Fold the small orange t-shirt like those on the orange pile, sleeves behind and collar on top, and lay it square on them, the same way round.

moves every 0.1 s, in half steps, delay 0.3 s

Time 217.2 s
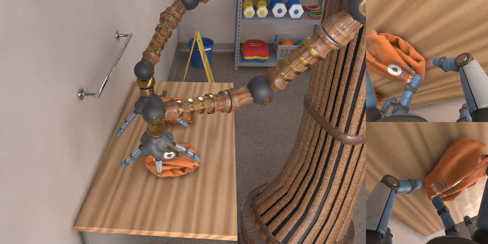C535 R460745575507598482520481404040t500471679i646500657m500530679r354500657e503628668 L470745524500598519507519402040t500530679i646500657m500471678r356500660e568677547

R503510499497486501500 L497508510504508501500
R503508497497486501500 L499508510504508501500e487488500
R503506497497488501500 L500506508501508503500
R503506499497488501500 L500506508501506503500
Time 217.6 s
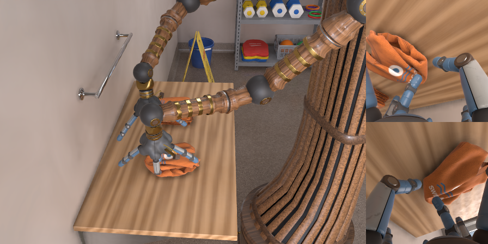C535 R460748575509598480531478408040t500471679i646500657m500530679r354500657e504630667 L468748526501598522501522402040t500530679i646500657m500471678r354500658e567677546

R503506499497490501500 L500506506502506501500
R503504499498492499500 L500504506502506501500
R503502499498492499500 L499502504502504501500
R503502499499494502500 L501504503502502501500
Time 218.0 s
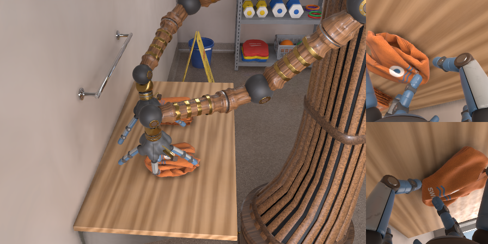C535 R460750575510597479541476412040t500471679i646500657m500530679r354500657e505632667 L467750528502597523495523403040t500530679i646500657m500471678r354500658e566676547

R503502499499496502500 L501502503502502501500
hold
hold
hold
